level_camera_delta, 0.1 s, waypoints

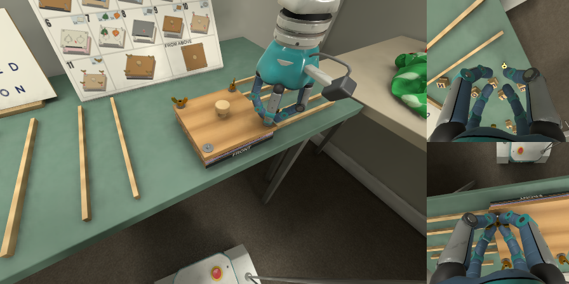R 108 212 245, 0 100 0, -90 0 43, 9, tips 0 -12 123, 11 0 123, 0 11 123, -12 0 122. L -396 147 11, 0 100 0, 65 0 -76, 26, tips 0 20 123, 19 0 123, 0 -19 123, -19 0 123. Base. Head -20 50. Camera 1077, 0 77 64, 100 0 0

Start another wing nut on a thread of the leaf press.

R500502500500513500491t500505498i494500497m499492496r508500496 L500500500500501500501t500500500i500500500m500500500r500500500 B500500500
